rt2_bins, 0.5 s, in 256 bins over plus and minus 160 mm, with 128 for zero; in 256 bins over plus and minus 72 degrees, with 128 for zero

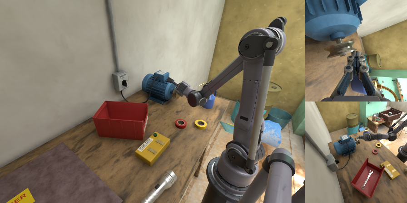R 386 -345 122, 37 -82 -44, -29 -55 78, 0. Camera 54 408 528, 51 -68 -53, -80 -60 0

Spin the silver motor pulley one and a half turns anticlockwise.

0 128 155 97 128 128 128 255
